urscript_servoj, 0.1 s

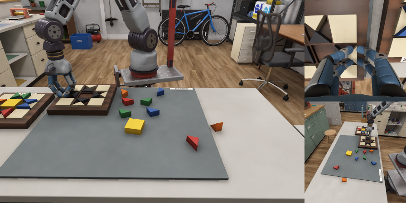R joints 56 24 114 0 42 50, 580 -406 50, 0 0 -100, -27 -96 0, 6, tips 19 -11 146, 18 11 146, -18 10 146, -18 -12 146. Torso joints 345. Camera 1404 -242 443, -83 22 -50, 26 97 0
servoj([0.9721, 0.4250, 1.9878, -0.0024, 0.7294, 0.8720])
rq_move(244)
set_thumb([0.019, -0.011, 0.146])
set_index([0.018, 0.011, 0.146])
set_middle([-0.018, 0.010, 0.146])
set_ring([-0.018, -0.012, 0.146])
set_torso([0.345])

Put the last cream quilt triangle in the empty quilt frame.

servoj([0.9716, 0.4247, 1.9897, -0.0028, 0.7256, 0.8728])
rq_move(255)
set_thumb([0.019, -0.009, 0.145])
set_index([0.018, 0.008, 0.145])
set_middle([-0.017, 0.007, 0.145])
set_ring([-0.018, -0.009, 0.145])
